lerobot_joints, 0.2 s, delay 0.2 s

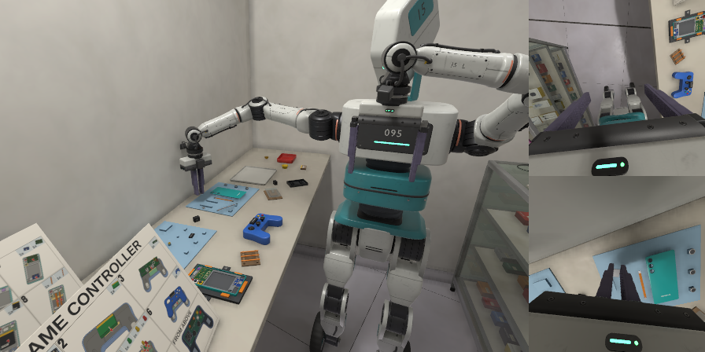R joints 73 113 -96 71 -76 72 -111, 143 -751 58, 0 -1 -100, -92 39 0, 15. L joints 125 10 -89 87 124 -98 80, 373 -15 348, 0 0 -100, 0 -100 0, 128. Torso joints 404. Base. Camera 1087 -6 611, -84 -38 -38, -41 91 -1
{"right_j1.pos": 73.3, "right_j2.pos": 112.8, "right_j3.pos": -96.2, "right_j4.pos": 70.8, "right_j5.pos": -76.5, "right_j6.pos": 71.7, "right_j7.pos": -111.4, "right_grip.pos": 12, "left_j1.pos": 124.9, "left_j2.pos": 9.5, "left_j3.pos": -89.5, "left_j4.pos": 86.6, "left_j5.pos": 124.2, "left_j6.pos": -97.8, "left_j7.pos": 79.7, "left_grip.pos": 100, "t1.pos": 403.8, "forward.pos": 0.0, "left.pos": 0.0, "turn_left.pos": 0.0}

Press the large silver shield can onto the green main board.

{"right_j1.pos": 71.6, "right_j2.pos": 110.0, "right_j3.pos": -87.2, "right_j4.pos": 81.2, "right_j5.pos": -81.7, "right_j6.pos": 77.1, "right_j7.pos": -86.2, "right_grip.pos": 10, "left_j1.pos": 124.9, "left_j2.pos": 9.5, "left_j3.pos": -89.5, "left_j4.pos": 86.6, "left_j5.pos": 124.2, "left_j6.pos": -97.8, "left_j7.pos": 79.7, "left_grip.pos": 100, "t1.pos": 403.7, "forward.pos": 0.1, "left.pos": 0.0, "turn_left.pos": 0.0}
